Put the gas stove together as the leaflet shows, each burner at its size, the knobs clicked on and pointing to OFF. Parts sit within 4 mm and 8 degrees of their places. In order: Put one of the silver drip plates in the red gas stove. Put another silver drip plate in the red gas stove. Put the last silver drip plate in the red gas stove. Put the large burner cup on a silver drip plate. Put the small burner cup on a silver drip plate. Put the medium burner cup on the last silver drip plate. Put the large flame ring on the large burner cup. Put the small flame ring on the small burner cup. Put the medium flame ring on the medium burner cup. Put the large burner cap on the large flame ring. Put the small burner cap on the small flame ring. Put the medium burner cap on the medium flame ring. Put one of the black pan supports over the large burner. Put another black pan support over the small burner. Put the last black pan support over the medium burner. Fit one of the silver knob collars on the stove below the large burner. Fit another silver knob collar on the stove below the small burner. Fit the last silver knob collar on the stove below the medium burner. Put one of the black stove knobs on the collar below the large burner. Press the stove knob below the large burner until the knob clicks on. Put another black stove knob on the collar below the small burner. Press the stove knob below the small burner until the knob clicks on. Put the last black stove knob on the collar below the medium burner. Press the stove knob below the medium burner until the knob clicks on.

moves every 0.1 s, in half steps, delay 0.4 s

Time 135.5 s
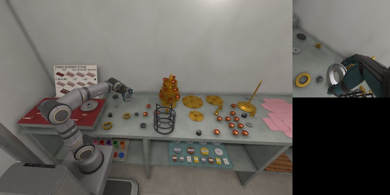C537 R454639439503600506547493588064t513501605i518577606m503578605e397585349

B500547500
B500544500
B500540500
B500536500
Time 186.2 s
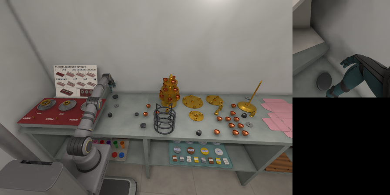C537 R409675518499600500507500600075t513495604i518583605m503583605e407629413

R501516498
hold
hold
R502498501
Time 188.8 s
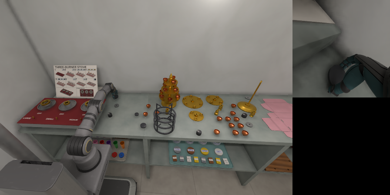C537 R409695519501600500510500600058t513503604i518574605m503575605e406637415

Rt500514500i500491500m500498500
Rt500516500i500491500m500496500
Rt501516499i500490499m500495499
R503488500
R501474498
R500446497502496501500i499490500
R496424492502494501500
R492402484500490500500
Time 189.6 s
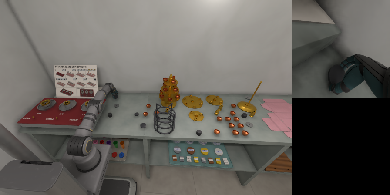C537 R409695519501600500510500600054t513506605i518572605m503572605e406637415

R484392472500486500500
R475394458500484500500
R468402443500482500500
R460416431499482502500
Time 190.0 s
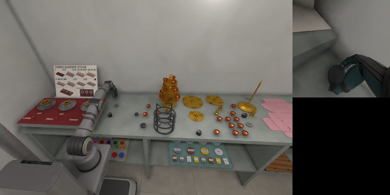C537 R409688519500600501508499600054t513506605i518572605m503572605e407633414

R454428422499482502500
R449444413500482500500
R444456406500482500500
R442466402498480499500
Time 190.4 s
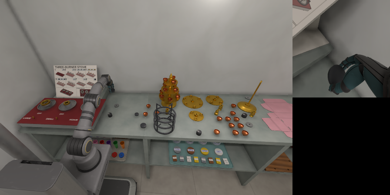C537 R405669512500600501499499600054t513506605i518572605m503572605e408617407

R439476402497482500500
R446484410497484500500
R453492421499490502500
R464496439
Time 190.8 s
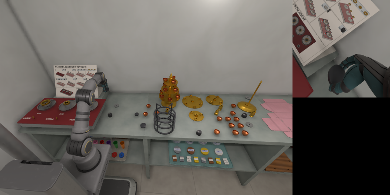C537 R396659497500600501488499599054t513506605i518572605m503572605e407601393

R473498456
R484498475
R493498487
hold
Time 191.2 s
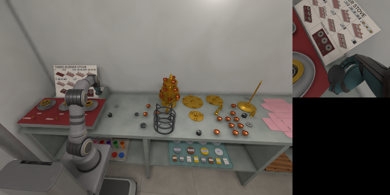C537 R386655481500600501478499598054t513506605i518572605m503572605e405592380

R501498498498498499500
hold
hold
hold
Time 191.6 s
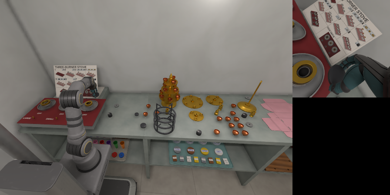C537 R382655475500600501477499597054t513506605i518572605m503572605e403589374

B500504500
B499514500
B499529500
B498543500
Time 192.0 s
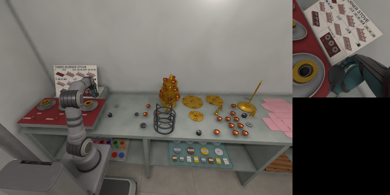C537 R382655474501600500476500597054t513506605i518572605m503572605e403589374

B497553500
B497558500
B498558500
B498554500
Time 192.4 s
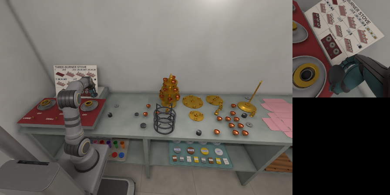C537 R377655475500600500476500597054t513506605i518572605m503572605e397589375

B498545500
B498533500
B499518500
hold
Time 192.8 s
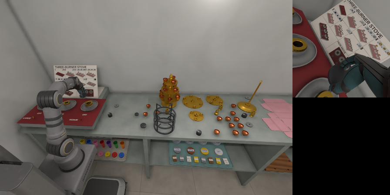C537 R352655476501600500476500597054t513506605i518572605m503572605e373589376

hold
hold
hold
hold
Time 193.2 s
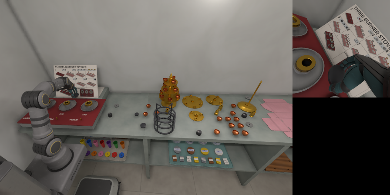C537 R337655476501600500476500597054t513506605i518572605m503572605e358589376

hold
Ri499490499m501495500
hold
hold
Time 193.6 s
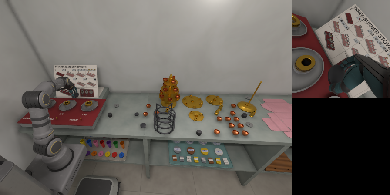C537 R338655476501600500477500597054t513506605i518572605m503572605e358589376

R488498499
R473498499
R441498498500496500500
R416498498500492500500
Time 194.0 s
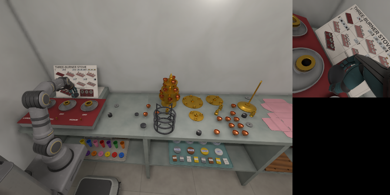C537 R338655476501600500476500597054t513506605i518572605m503572605e358589376

R388498497500486500500
R374498496500482503500
R368502494500478503500
R368502494500478503500
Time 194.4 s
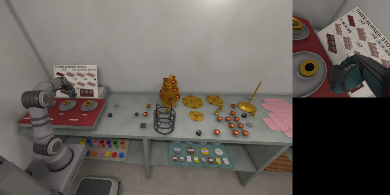C537 R331655476501600500475500597054t513506605i518572605m503572605e357590377

R368502494499478502500
R367504496499480502500
R368508497500480503500
R372512495500480503500
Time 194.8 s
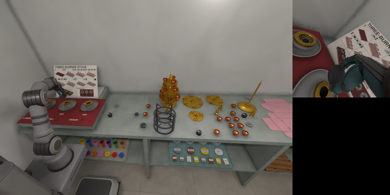C537 R308655475500600500464500593054t513506605i518572605m503572605e353591381

R385518495502484501500
R402524496502488501500
R434528497
R460528499
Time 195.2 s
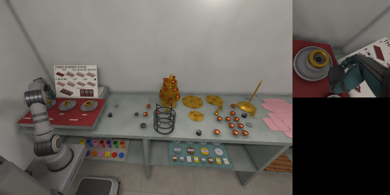C537 R284657475499600499453500588054t513506605i518572605m503572605e345597389

R483520499
R496512499
hold
hold
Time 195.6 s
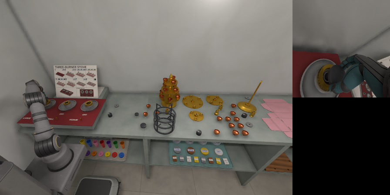C537 R268661474499600500447500585054t513506605i518572605m504572605e337603395

hold
hold
hold
hold
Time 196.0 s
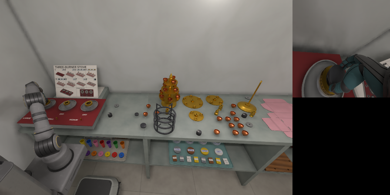C537 R266664474499600500447499585054t513506605i518572605m504572605e335605395

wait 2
R503498500500500497500
R503502500501500496500
R503506500502500494500
R503508500
R503510500
R501510498
R503508500
R503506500
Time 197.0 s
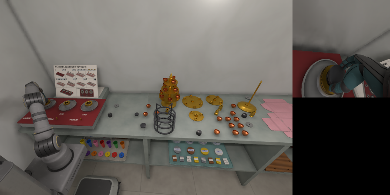C537 R266664474501600500447500585054t513506605i518572605m504572605e334605395

R503504500
hold
hold
hold
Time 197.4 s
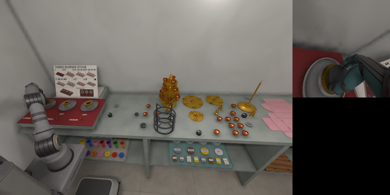C537 R266667474502600501447500585054t513506605i518572605m504572605e334605395

R503502500t500507500i499495500m500497500
Rt500501500i500499500m500499500
Rt500499500i500501500m500501500
Rt500499500i500502500m500502500
R502500501t500498500i500503500m500503500
R502496501t500498500i500503500m500504500
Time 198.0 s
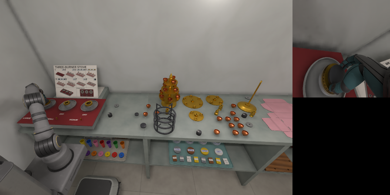C537 R267667474502600501447500585054t513506605i518572605m503572605e334605395

R502486501t500493500i500507500m500509500
R506476499t500494500m500510500
R522466497t500496500m500505500
R544462496
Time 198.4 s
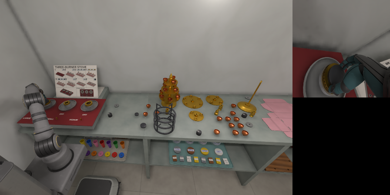C537 R267667474502600501447500585059t513503604i518575605m503574605e334605395

R577464491500504500500m500499500
R607472489500508500500
R625482488500512500500
R632490486500516500500
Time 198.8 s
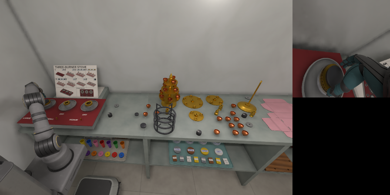C537 R268664474502600501447500585072t513497604i518581605m503583605e335604395

R635496485500520500500
R635498485498522499500
R634500487497526500500
R631502487497528500500
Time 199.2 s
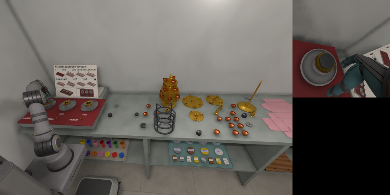C537 R284659472502600501450500587072t513497604i518581605m503582605e344596388

R631504487500528500500
R632504486500528500500
R634504487500528500500
R632504486498528499500
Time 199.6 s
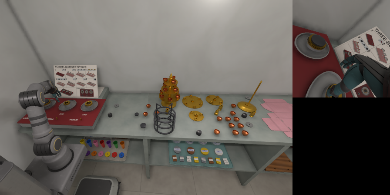C537 R308659469501600501462500593072t513497604i518581605m503582605e352590378

R631504487498528499500
R631504487498528499500
R631504487500528500500
R632504486500528500500
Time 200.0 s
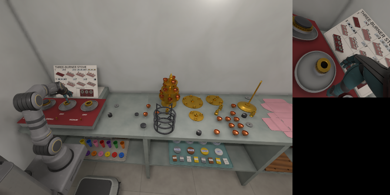C537 R331659467501600501479499598072t513497604i518581605m503582605e355587369

R632506486500528500500
R631506487500528500500
R631506487500528500500
R633504489500528500500
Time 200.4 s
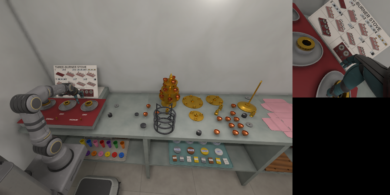C537 R355660465501600500496500600072t513497604i518581605m503582605e357586365

R632504486500526500500
R631504487500526500500
R631506487500528500500
R631506487500528500500
